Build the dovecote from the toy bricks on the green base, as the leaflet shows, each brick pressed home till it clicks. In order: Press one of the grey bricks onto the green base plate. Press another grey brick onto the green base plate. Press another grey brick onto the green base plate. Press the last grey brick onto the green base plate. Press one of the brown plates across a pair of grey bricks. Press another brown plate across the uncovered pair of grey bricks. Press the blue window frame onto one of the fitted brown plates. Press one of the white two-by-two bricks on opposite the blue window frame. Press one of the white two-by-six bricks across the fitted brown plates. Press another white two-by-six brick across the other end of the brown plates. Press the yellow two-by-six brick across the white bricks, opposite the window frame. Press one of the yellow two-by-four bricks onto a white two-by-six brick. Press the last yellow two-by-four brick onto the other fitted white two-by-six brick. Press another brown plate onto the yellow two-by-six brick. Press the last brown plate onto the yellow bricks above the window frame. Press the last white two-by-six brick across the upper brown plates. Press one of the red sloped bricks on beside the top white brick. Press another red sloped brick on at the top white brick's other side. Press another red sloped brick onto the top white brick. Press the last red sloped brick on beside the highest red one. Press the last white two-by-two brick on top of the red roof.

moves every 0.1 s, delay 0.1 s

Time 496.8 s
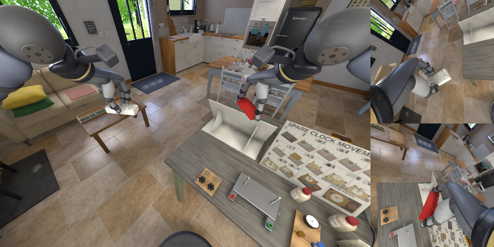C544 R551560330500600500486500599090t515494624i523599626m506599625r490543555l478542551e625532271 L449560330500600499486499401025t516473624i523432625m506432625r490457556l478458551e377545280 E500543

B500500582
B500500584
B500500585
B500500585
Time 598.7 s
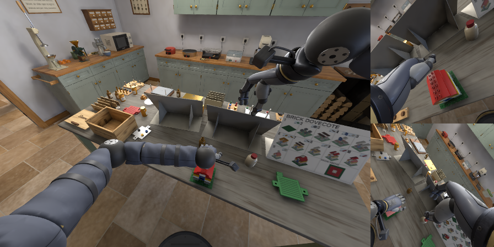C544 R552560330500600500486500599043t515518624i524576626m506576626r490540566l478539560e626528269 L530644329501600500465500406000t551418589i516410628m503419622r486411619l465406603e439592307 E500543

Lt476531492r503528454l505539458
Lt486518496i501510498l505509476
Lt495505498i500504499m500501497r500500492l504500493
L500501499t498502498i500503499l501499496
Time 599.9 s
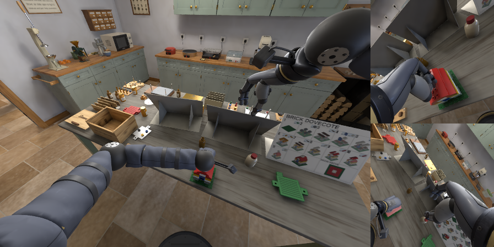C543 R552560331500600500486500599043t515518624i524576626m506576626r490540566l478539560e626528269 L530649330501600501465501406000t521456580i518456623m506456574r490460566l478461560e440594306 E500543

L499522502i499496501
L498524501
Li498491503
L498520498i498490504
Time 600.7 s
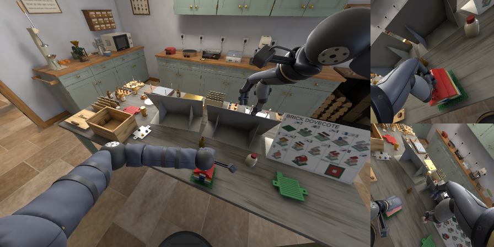C544 R552560330500600500486500599043t515518624i524576626m506576626r490540566l478539560e625527269 L529649329500600500465500407000t521457581i518455624m506456574r490460566l478461560e439593306 E500543

L499487497i499491502
Li500499500
Li500502499
Li500502499
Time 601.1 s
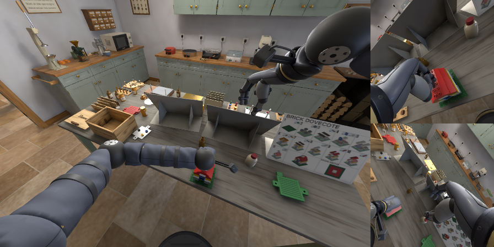C544 R552560331500600500486500599043t515518624i524576626m506576626r490540566l478539560e626527269 L529645328500600500465500406000t521456580i517450625m506456574r490460566l478461560e439593307 E500543

Li500498501
Li500498501
L498492500
L493479500
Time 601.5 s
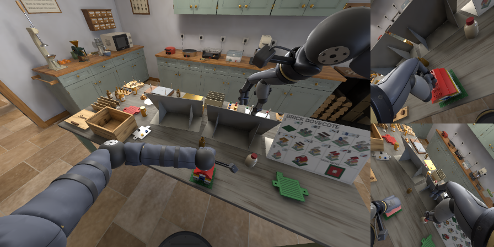C544 R552560330500600500486500599043t515518624i524576626m506576626r490540566l478539560e625527268 L529645328500600500465500406000t521456580i517452625m506456574r490460566l478461560e439592307 E500543

L485467500500498500500
L475461500500497500500e478480506
L467457501500497500500e470476505
L461455502500497500500e466476502
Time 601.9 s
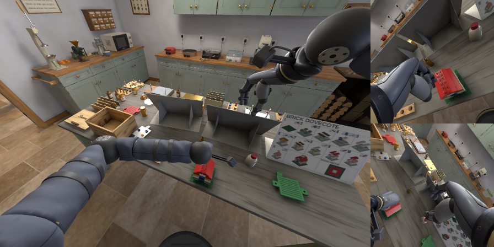C544 R552560330500600500486500599043t515518624i524576626m506576626r490540566l478539560e625527268 L521631328500600500467500406000t521456580i517452625m506456574r490460566l478461560e430584309 E500543

L459455501499497500500e465476499
L458457501499497500500e464476496
L458457501500497501500e464475494
L458457501500496501500
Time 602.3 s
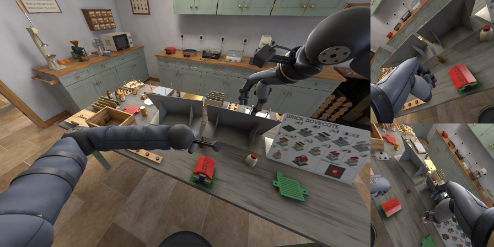C544 R552560330500600500486500599043t515518624i524576626m506576626r490540566l478539560e626528268 L504612328501600500472500404000t521456580i517452625m506456574r490460566l478461560e414574307 E500543

L457457501499496500500
L456458501499497500500
L456458502499497501500
L456458502500497501500
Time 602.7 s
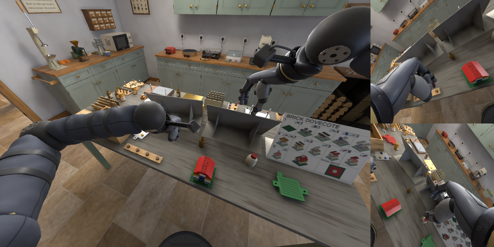C544 R552560330500600500486500599043t515518624i524576626m506576626r490540566l478539560e625527268 L485593329501600500476500403000t521456580i517452625m506456574r490460566l478461560e399565301 E500543

L457459501500497500500e469477478
L457459501499496500500e470477477
L456459501499496500500
L456459501500497501500
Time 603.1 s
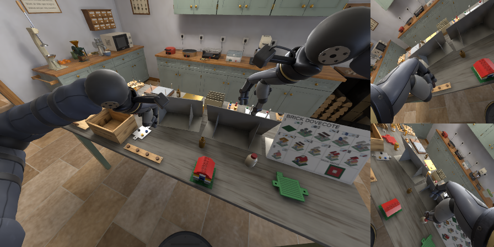C544 R552560331500600500486500599043t515518624i524576626m506576626r490540566l478539560e626527268 L469578329501600500481500402000t521456580i517452625m506456574r490460566l478461560e389558294 E500543

L460463501500497501500
L465468501
L476478501500498500500
L489490501
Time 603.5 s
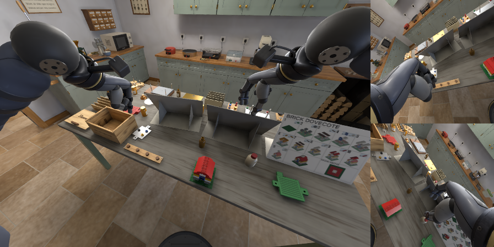C544 R552560331500600500486500599043t515518624i524576626m506576626r490540566l478539560e626528269 L452562329500600500485500401000t521456580i517452625m506456574r490460566l478461560e380552284 E500543

hold
hold
L500500500
B499500502
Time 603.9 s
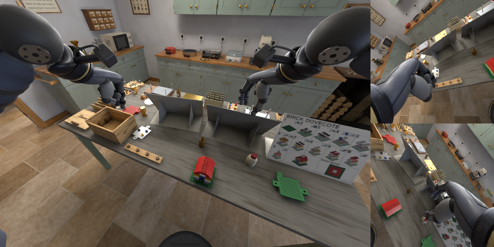C544 R552560330500600500486500599043t515518624i524576626m506576626r490540566l478539560e625527268 L449559330500600500486500401000t521456580i517452625m506456574r490460566l478461560e379551283 E500543

B498500508
B495500517
B492500527
B489500535
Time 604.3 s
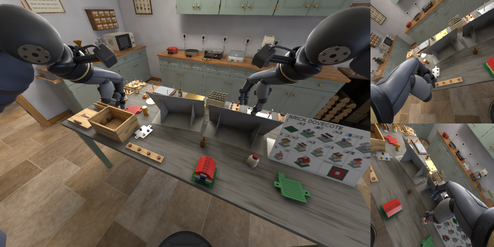C544 R552560330500600500486500599043t515518624i524576626m506576626r490540566l478539560e625527269 L449559330500600500486500401000t521456580i517452625m506456574r490460566l478461560e378551280 E500543

R498499499 B486499544
B484499551
L499500498 B482499558
L499500499 B480499563
